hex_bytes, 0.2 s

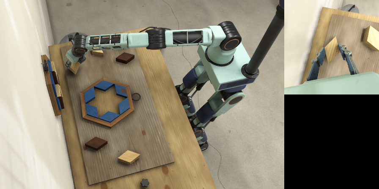R -313 1435 1052, -29 91 29, 69 0 72, 54. Base. Camera 1509, 4 86 51, 100 -5 0

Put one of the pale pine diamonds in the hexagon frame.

7577EB659834800799AE6800800800
